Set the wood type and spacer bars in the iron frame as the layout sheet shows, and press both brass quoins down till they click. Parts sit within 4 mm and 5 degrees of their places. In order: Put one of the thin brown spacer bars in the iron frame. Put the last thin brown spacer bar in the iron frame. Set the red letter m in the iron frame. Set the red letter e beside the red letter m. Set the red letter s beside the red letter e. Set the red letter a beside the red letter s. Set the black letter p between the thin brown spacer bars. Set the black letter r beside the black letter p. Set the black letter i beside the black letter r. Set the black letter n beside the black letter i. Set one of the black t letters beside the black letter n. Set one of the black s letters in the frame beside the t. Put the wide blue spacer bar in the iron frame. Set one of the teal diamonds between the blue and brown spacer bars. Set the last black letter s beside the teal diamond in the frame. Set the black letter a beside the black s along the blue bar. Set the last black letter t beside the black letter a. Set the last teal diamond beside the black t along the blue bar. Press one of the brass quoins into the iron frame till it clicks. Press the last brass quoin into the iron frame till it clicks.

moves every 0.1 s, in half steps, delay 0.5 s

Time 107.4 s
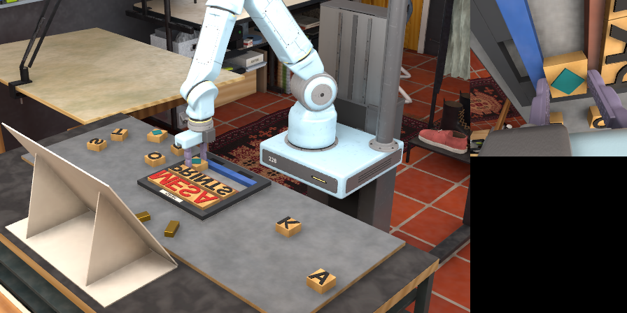C527 R476710647501600499429500430042e506592682

R488470506500506500500
R468466515500516500500
R436474526500530500509
R407486540500544500500
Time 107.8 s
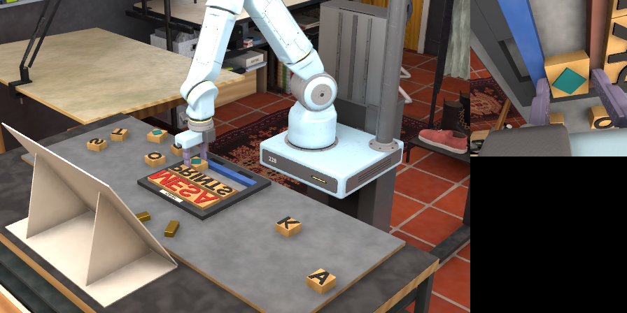C527 R476710647501600499429500430046e506592682

R391496546500552500500
R383500551500556500500
R383500551500556500500
R381500550500556500500
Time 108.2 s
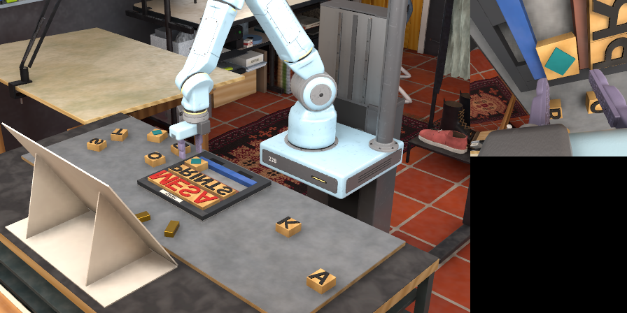C527 R472704649501600499423500436046e509590685

R381502550502556500500
R381502550502556500500
R386502547500554500500
R391502546500552502500
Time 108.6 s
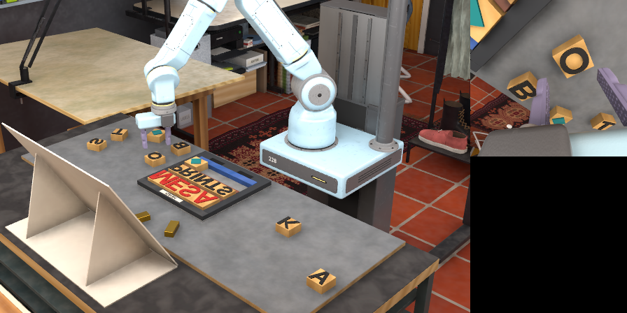C527 R444703661501600499403501477055e497597689

R409506538500544502500
R436510526500530500500
R464510514500516500500
R486504505501506502500
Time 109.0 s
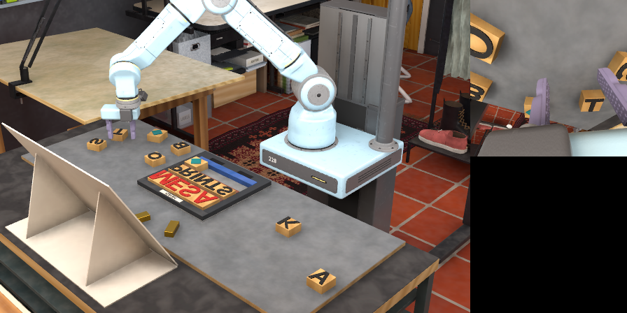C527 R418703671501600499402501519055e484608690

hold
R502500499500500500500
hold
R500500500
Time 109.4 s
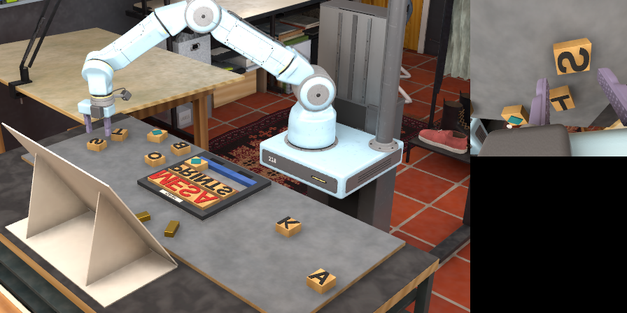C527 R403705678501600499409502542055e475619691

R497506497
R494520490
R492530490
R493530494
R496520499500500500460
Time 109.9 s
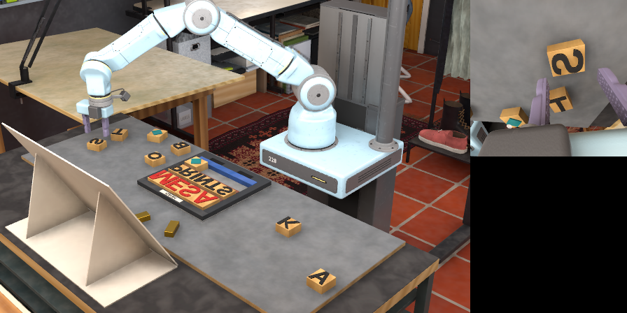C527 R403705678501600499410501543055e476619691

R499510498500500500460
R500502498500500502460
R500500500500500500460
R500500500500500500490
